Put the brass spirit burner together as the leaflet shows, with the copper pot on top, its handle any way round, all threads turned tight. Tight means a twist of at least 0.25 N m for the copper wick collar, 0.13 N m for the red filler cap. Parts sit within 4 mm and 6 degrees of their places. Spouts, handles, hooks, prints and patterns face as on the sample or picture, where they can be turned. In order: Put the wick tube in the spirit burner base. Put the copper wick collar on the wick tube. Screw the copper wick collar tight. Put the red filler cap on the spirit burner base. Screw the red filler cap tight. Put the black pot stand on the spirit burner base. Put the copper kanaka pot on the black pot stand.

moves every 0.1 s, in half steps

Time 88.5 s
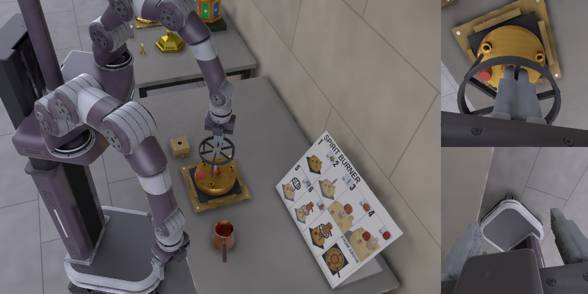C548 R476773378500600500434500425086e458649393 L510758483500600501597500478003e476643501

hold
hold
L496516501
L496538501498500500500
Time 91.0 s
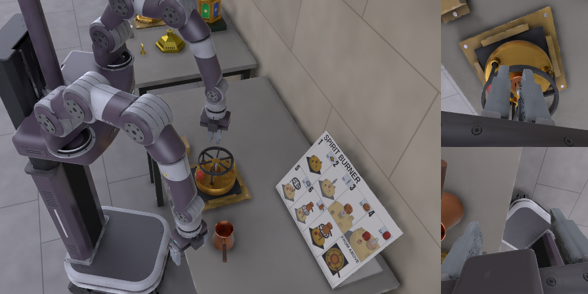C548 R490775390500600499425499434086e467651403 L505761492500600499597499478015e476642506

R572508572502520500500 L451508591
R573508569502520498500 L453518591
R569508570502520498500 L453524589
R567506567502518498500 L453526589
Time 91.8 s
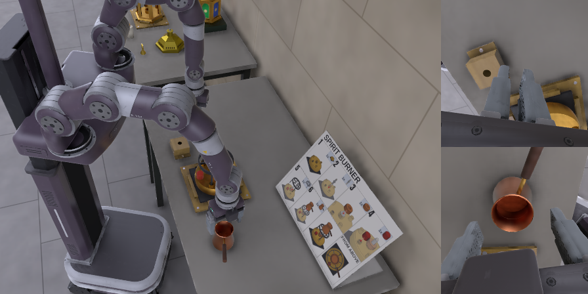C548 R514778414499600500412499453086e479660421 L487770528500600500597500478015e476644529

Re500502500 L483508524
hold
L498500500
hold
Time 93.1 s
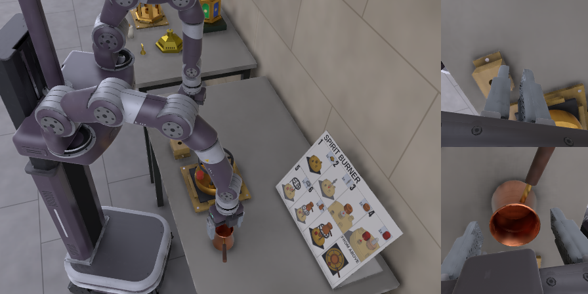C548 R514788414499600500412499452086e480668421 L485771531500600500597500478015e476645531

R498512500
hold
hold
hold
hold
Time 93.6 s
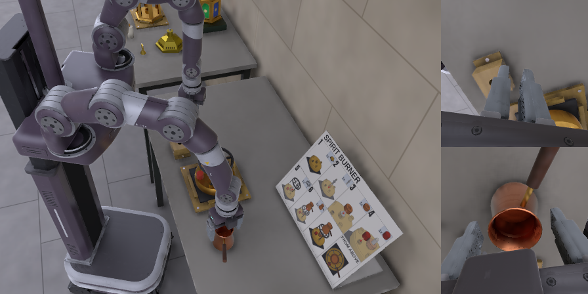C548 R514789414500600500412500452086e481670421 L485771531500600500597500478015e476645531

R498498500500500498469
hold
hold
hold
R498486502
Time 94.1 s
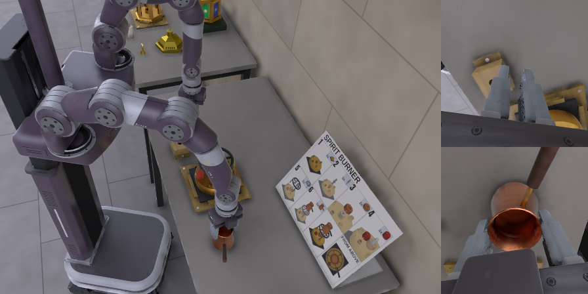C548 R514789414500600500412500452060e481670421 L485771531500600500597500478015e476645531

R497464505
R496440519
R493418541
R491410558
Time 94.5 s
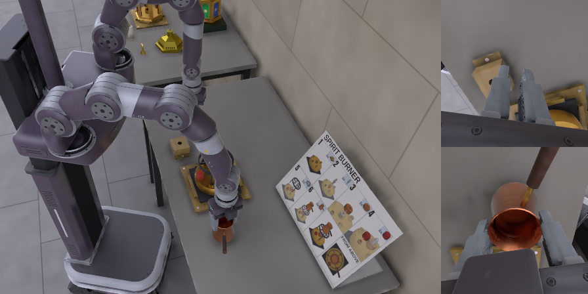C548 R514779418501600500412500453060e479659425 L485771531500600500597500478015e476645531

R491410568
R490414572502500502500
R491418576
R489424578
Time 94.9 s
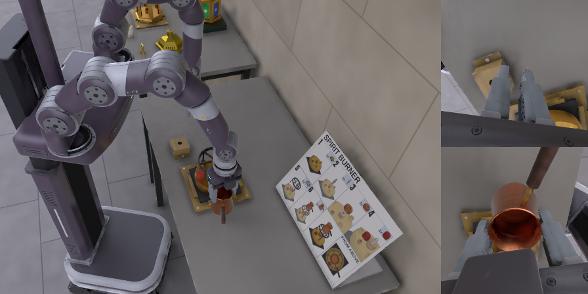C548 R512761433501600500412501453060e473644435 L485771531500600500597500478015e476645531

R490428584
R488438593
R486454600
R487472604
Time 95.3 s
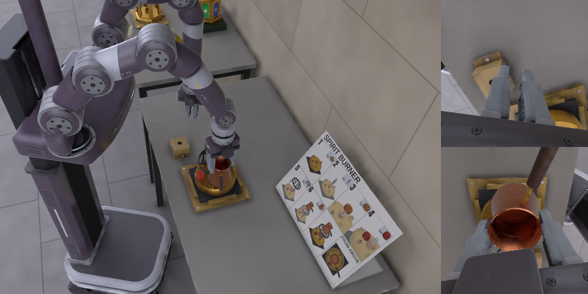C548 R510748452500600500412500453060e467635446 L485771531500600500597500478015e476645531

R485488606
R485498596
R487504577
R489506550
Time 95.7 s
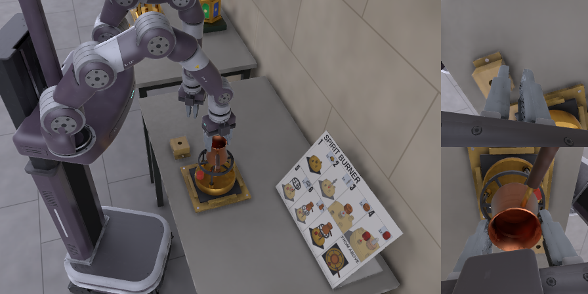C548 R507748472500600500412500453060e465635457 L485771532500600500597500478015e476645531

R493502522
hold
hold
hold
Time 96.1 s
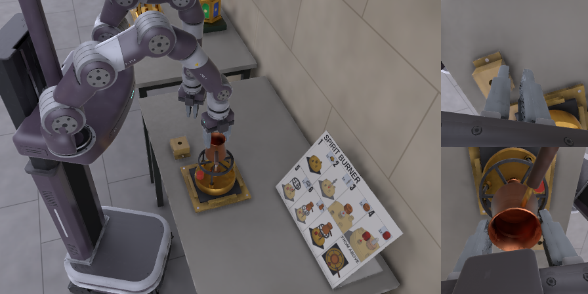C548 R507748474500600500412500453060e465636459 L485771531500600500597500478015e476645531

hold
R500508498
R502518498
R502522498
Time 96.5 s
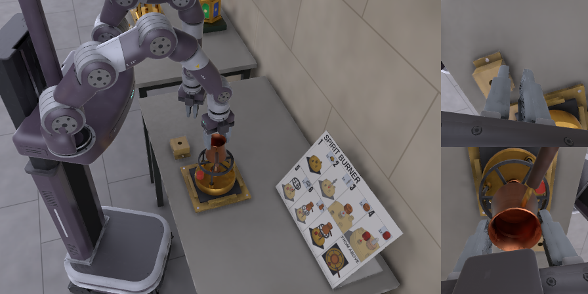C548 R507750474500600500412500453060e466637459 L485771532500600500597500478015e476645531

R500520498
R498518498
R498512498
R498506498
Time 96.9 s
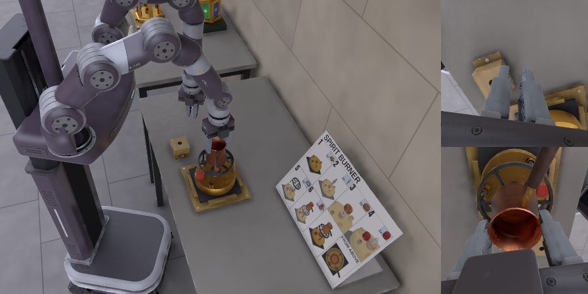C548 R507755474500600500412500453060e468640460 L485771531500600500597500478015e476645531

hold
R498500498500500500500
hold
R498498498
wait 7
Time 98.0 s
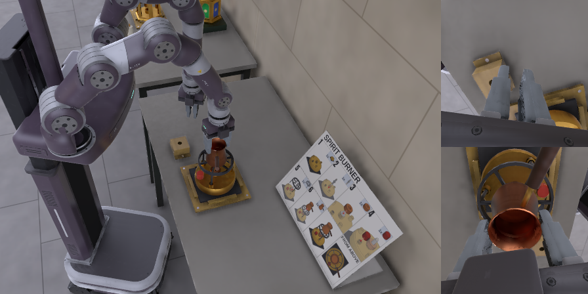C548 R507755474500600500412500453060e468641460 L485771531500600500597500478015e476645531

R498496498500500500526
R498498498
hold
hold
hold
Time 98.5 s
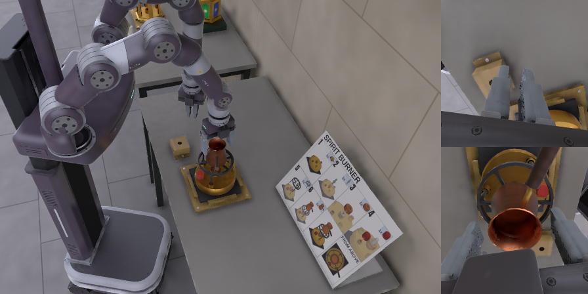C548 R507755474500600500412500453086e468641460 L485771531500600500597500478015e476645531

R498486498
R496468499
R494442501
R493416504
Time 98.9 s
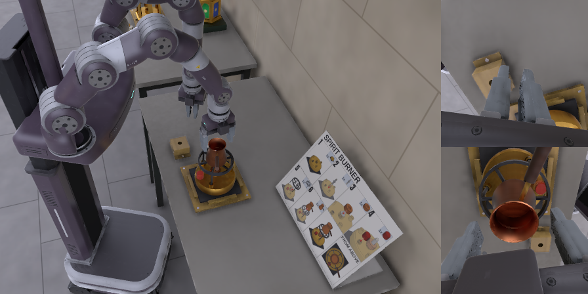C548 R507751474500600500412500453086e465636459 L485771531500600500597500478015e476645531

R490404509
R489402515
R487414515
R489434513
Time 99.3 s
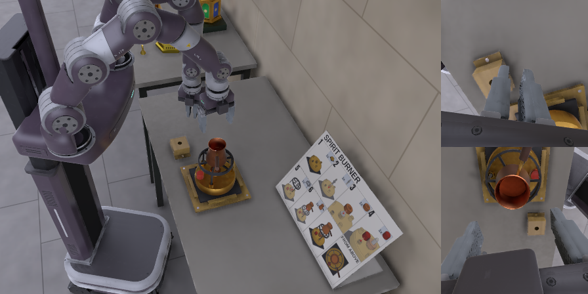C548 R506729477501600500412501453086e456625458 L485771531500600500597500478015e476645531

R492458508
R497482503
hold
hold
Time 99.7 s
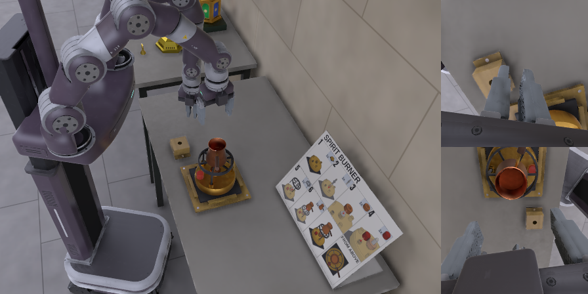C548 R505724479500600500412500453086e454623457 L485771531500600500597500478015e476645531

hold
hold
hold
hold
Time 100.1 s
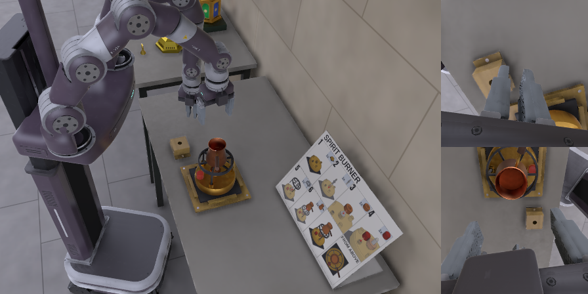C548 R505724479500600500412500453086e454623457 L485771531500600500597500478015e476645531

hold
hold
hold
hold
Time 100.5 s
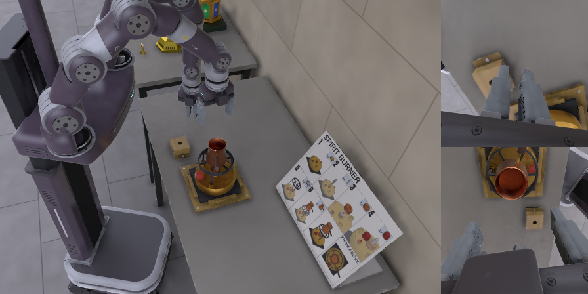C548 R505724479500600500412500453086e454623457 L485771531500600500597500478015e476645531

done
